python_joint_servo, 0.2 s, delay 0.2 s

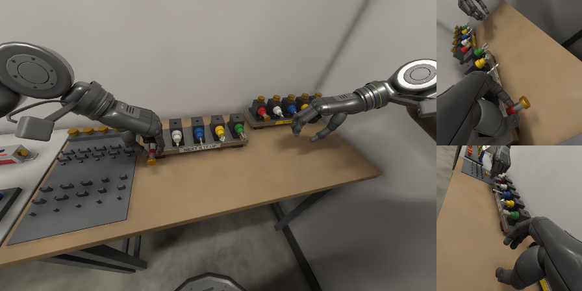R joints 94 84 -58 95 134 -81 -46, 457 -366 96, 0 28 -96, 44 86 25, 40, tips 15 19 125, 23 74 125, 6 75 125, -10 40 66, -21 39 60. L joints 112 40 -78 102 113 -70 -28, 492 62 71, 5 0 -100, -1 100 0, 4, tips 15 -33 124, 15 -61 125, 7 -45 63, -10 -42 56, -22 -41 51. Torso joints 119. Base. Head -15 31. Camera 218 -24 362, 66 -22 -72, -24 -97 7
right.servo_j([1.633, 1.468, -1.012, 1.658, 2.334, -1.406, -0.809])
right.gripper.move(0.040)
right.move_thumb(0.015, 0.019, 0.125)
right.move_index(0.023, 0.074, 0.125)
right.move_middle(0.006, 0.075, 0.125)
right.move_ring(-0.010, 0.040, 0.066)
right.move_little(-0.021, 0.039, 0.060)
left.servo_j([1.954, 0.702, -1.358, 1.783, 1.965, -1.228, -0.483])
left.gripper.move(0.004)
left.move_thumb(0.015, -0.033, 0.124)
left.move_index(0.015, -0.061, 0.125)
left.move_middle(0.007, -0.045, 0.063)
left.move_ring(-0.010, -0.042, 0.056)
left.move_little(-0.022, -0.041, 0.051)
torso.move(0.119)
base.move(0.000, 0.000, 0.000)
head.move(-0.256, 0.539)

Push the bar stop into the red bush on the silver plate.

right.move_index(0.024, 0.074, 0.125)
right.move_ring(-0.009, 0.040, 0.066)
right.move_little(-0.021, 0.039, 0.059)
left.servo_j([1.943, 0.668, -1.353, 1.695, 1.967, -1.250, -0.537])
left.gripper.move(0.000)
left.move_thumb(0.017, -0.052, 0.117)
left.move_index(0.018, -0.042, 0.118)
left.move_middle(0.007, -0.044, 0.064)
left.move_little(-0.021, -0.041, 0.052)
